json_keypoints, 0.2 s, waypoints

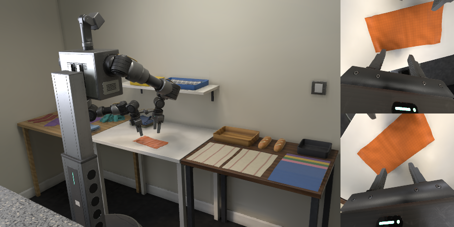R 483 -99 895, -5 15 -99, 45 89 11, 60. L 378 -28 894, 22 1 -98, -45 -89 -11, 60. Base. Camera -1066 -1552 1645, 73 62 -29, 63 -77 -6
{"right": {"points": [489.1, -116.6, 1013.2, 464.7, -134.0, 890.4, 500.6, -63.2, 899.2]}, "left": {"points": [352.0, -29.9, 1010.7, 360.2, -64.0, 889.2, 396.3, 7.2, 898.1]}, "base": [0.0, 0.0, 0.000]}

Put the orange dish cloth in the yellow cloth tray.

{"right": {"points": [497.6, -99.1, 1008.4, 473.8, -123.8, 886.7, 499.3, -48.4, 892.6]}, "left": {"points": [359.4, -38.9, 1004.8, 371.3, -76.4, 884.6, 396.7, -0.5, 890.2]}}
